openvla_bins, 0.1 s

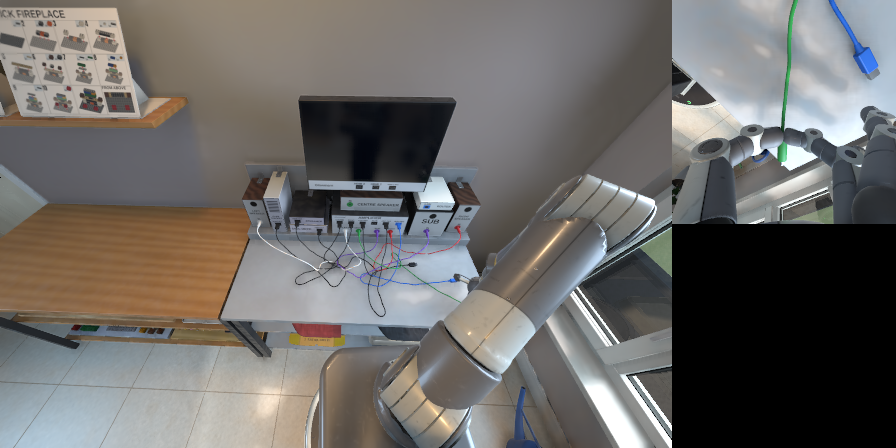R 534 328 891, 8 69 72, 64 -59 50, 0, tips 0 -13 157, 30 105 171, 0 9 160, -30 106 170. Base. Camera 921, 0 -68 -74

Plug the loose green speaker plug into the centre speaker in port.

137 129 118 127 127 128 0 128 128 128 128 128 128 128 128 128 128 127 128 128 128 128
